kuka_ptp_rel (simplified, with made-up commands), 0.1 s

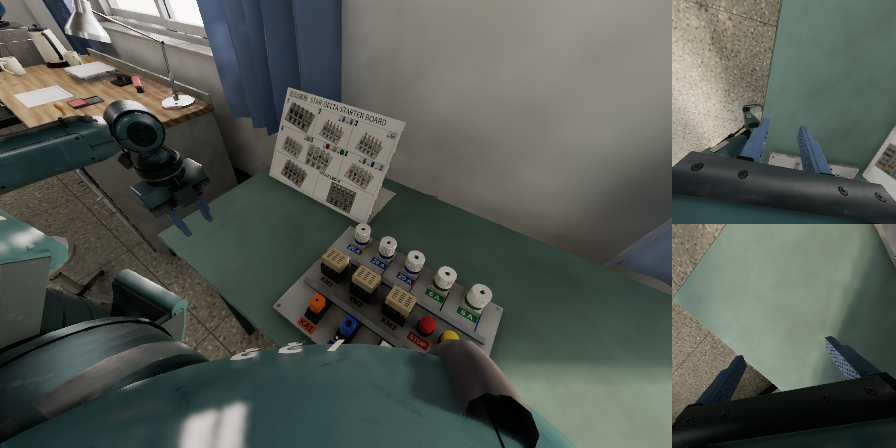R joints 116 102 -116 121 -95 92 -119, 299 -449 171, 0 0 -100, 66 75 0, 110. L joints 102 101 -104 122 87 -88 -82, 301 448 173, 2 -1 -100, 98 -21 2, 40. Torso joints 423. Base. Head 25 47. Camera 102 34 551, 62 29 -73, 42 -91 0

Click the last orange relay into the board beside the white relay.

END
